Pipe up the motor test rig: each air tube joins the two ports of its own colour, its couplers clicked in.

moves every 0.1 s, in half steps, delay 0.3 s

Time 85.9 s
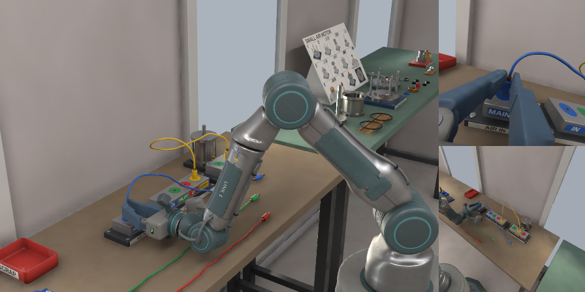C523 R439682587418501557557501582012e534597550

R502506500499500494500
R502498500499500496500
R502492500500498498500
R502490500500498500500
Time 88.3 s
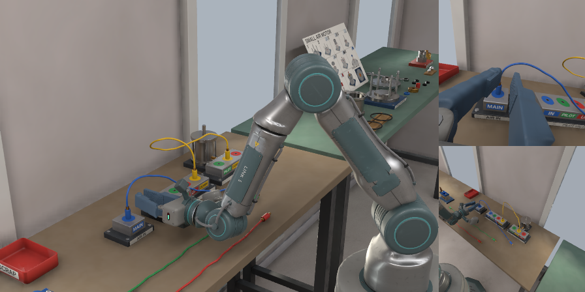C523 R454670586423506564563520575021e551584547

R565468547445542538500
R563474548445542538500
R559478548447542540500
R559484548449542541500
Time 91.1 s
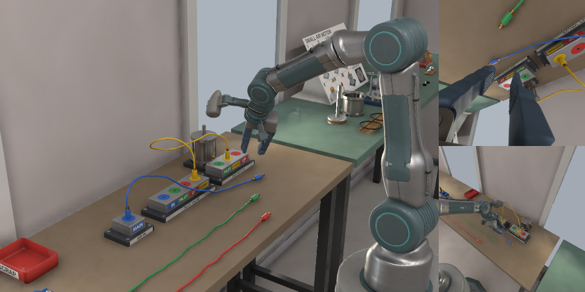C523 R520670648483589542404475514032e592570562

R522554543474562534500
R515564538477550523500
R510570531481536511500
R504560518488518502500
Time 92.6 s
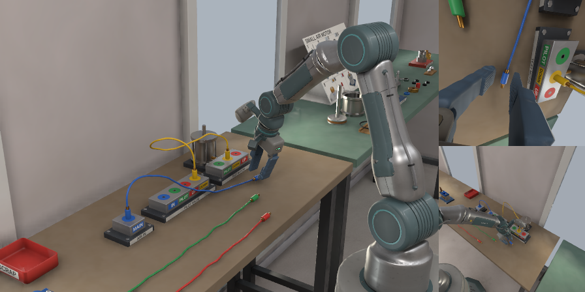C523 R525692661480594528441465573032e583576581

R502498498
hold
R502502500500500500489
R502514502
R500524502
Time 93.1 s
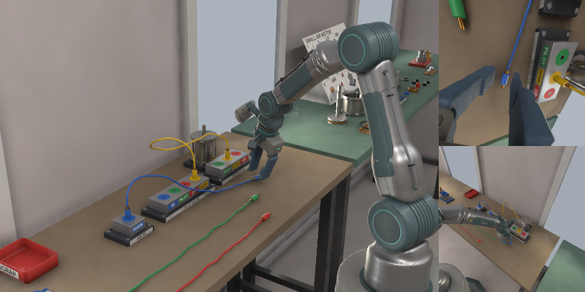C523 R525692661480594528441465573032e583576580

R500526502502500500500
R498520502
R499518504
R499518504
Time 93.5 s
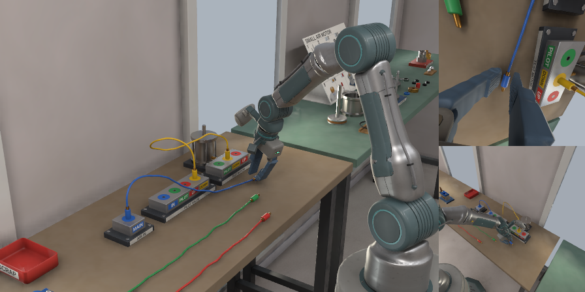C523 R525696662480594528441466573021e581577583

R498514502
R500508500500500500494
R500510500
R500510500500500500490
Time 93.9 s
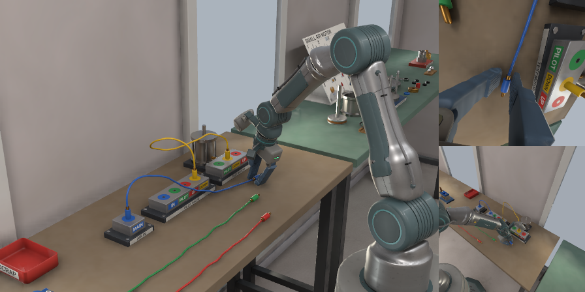C523 R525700663480594529441465573021e580578585

R498508502502500502500
R498506500
hold
R500506500500500500494
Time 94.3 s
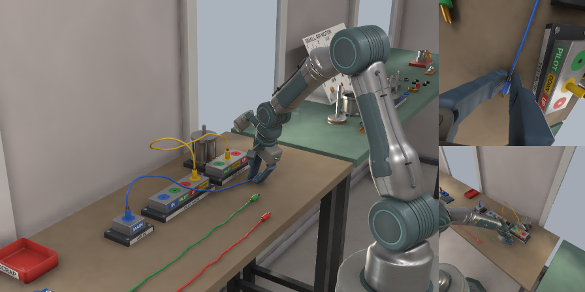C523 R525700663480594528441466573011e579579586

hold
hold
hold
hold
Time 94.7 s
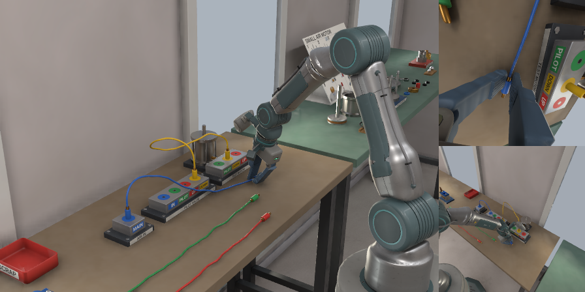C523 R525700663480594528441466573010e579579586

hold
R501508496500500500500
R501508496500500500504
hold
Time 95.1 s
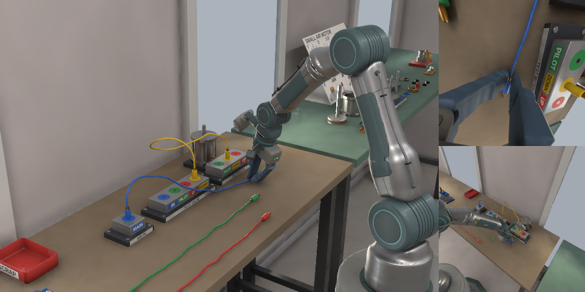C523 R524700663480594529441465573009e579579586

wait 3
R502498498500500500500
hold
hold
R502498498
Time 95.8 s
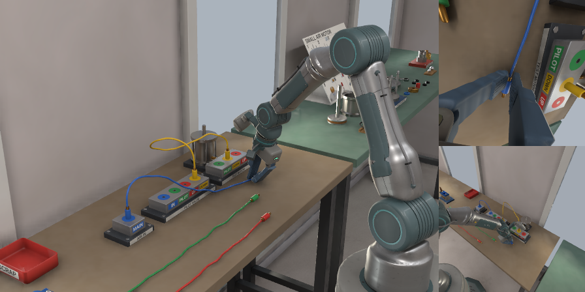C523 R524700663480594529441465573009e580579586

R502496498
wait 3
R502498498500500500510
R502498498500500500508
hold
hold
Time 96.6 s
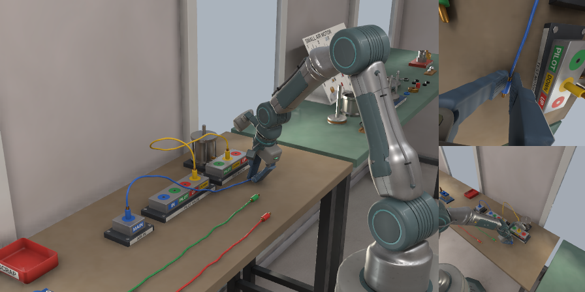C523 R524700663480594529441465573009e580579585

hold
R502504498
R501510496500500500497
R501512496
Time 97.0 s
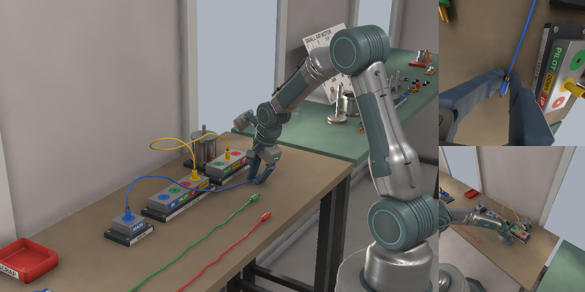C523 R524700663480594529441465573017e580579585

R500508498500500500497
hold
R500508498500500500494
hold
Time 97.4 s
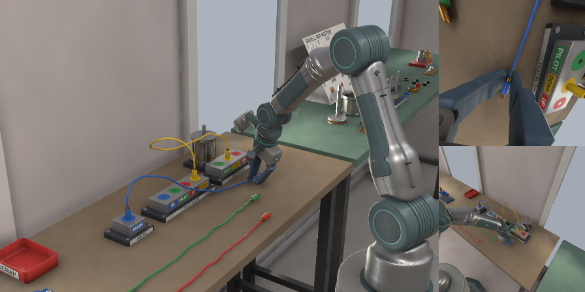C523 R525701663480594528441465573012e579579586

hold
hold
hold
hold
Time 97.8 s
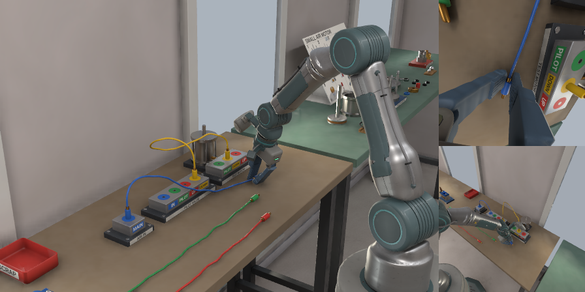C523 R525701663480594528441465573011e579579586

R500492498502500502500
R497472496503502506500
R488446484496508515500
R475430469485514524500
R461432453473516536500
R447442441462516546500
R436452432455516553500
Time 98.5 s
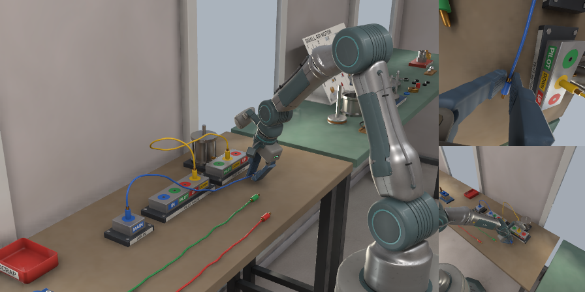C523 R523694661475593528446463575011e583576581

R432458431453514555500
R429464429456514559500
R428466429458514560500
R426468430460516562500
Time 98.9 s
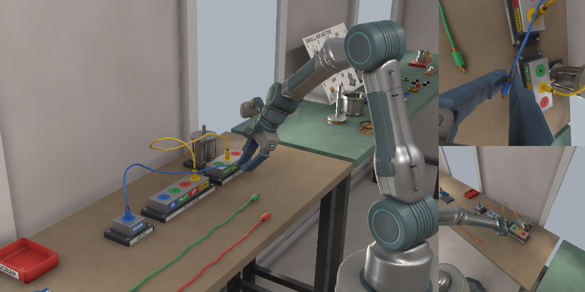C523 R512684650449586509467471590011e587574579

R424468430462516562500
R424472430468520559500
R422476432476522556500
R422480434483526551500
